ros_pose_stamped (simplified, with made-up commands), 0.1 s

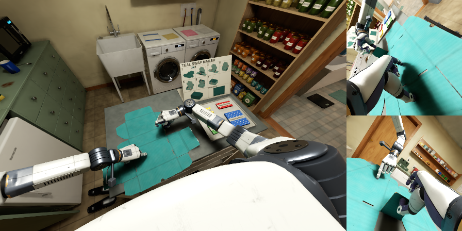R 489 -101 76, -2 64 -76, -2 76 64, 27, tips 15 18 106, 16 78 107, 6 43 74, -10 40 66, -21 39 60. L 387 85 14, 18 0 -98, -3 100 0, 69, tips 15 10 122, 15 -103 124, 6 -44 75, -10 -40 66, -22 -39 60. Base. Head -23 53. Camera 115 -30 683, 56 -23 -79, -39 -92 0
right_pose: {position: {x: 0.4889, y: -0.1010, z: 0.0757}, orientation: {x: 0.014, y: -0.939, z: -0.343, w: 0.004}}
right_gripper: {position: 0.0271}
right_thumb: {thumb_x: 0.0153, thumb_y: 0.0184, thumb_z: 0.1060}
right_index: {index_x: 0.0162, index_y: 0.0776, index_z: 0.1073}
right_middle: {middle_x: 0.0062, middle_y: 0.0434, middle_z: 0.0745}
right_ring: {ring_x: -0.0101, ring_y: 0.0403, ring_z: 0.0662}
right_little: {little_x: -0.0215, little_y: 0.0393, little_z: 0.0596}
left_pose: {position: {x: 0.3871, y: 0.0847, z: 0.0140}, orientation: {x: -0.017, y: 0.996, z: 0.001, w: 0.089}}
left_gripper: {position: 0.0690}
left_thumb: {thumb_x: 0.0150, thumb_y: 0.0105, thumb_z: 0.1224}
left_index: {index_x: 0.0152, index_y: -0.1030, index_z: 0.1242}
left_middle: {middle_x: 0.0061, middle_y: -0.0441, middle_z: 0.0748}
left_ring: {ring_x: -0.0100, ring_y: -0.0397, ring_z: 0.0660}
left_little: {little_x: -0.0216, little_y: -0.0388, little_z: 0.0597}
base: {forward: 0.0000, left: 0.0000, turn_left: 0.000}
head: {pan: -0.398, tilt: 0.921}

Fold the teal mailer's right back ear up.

right_pose: {position: {x: 0.4895, y: -0.0627, z: 0.0545}, orientation: {x: 0.014, y: -0.925, z: -0.379, w: 0.006}}
right_gripper: {position: 0.0292}
right_thumb: {thumb_x: 0.0152, thumb_y: 0.0167, thumb_z: 0.1067}
right_middle: {middle_x: 0.0061, middle_y: 0.0434, middle_z: 0.0739}
right_ring: {ring_x: -0.0101, ring_y: 0.0404, ring_z: 0.0662}
right_little: {little_x: -0.0212, little_y: 0.0393, little_z: 0.0598}
left_pose: {position: {x: 0.3875, y: 0.0897, z: 0.0035}, orientation: {x: -0.019, y: 0.996, z: 0.017, w: 0.085}}
left_gripper: {position: 0.0544}
left_thumb: {thumb_x: 0.0176, thumb_y: 0.0077, thumb_z: 0.1231}
left_index: {index_x: 0.0178, index_y: -0.0915, index_z: 0.1268}
left_middle: {middle_x: 0.0064, middle_y: -0.0437, middle_z: 0.0749}
left_ring: {ring_x: -0.0101, ring_y: -0.0399, ring_z: 0.0666}
left_little: {little_x: -0.0214, little_y: -0.0388, little_z: 0.0596}
base: {forward: 0.0000, left: -0.0001, turn_left: 0.000}
head: {pan: -0.400, tilt: 0.920}
